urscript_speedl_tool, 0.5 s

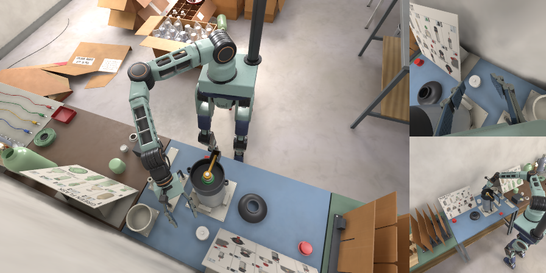R -162 877 148, 27 79 -55, -91 1 -42, 72. Base. Camera 1071, -8 86 50, 100 9 0

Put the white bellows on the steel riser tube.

speedl(in_tool([-0.061, -0.044, 0.160, 0.36, 0.04, -0.47]), a=5)
rq_move(121)
set_base([0.000, 0.000, 0.000])
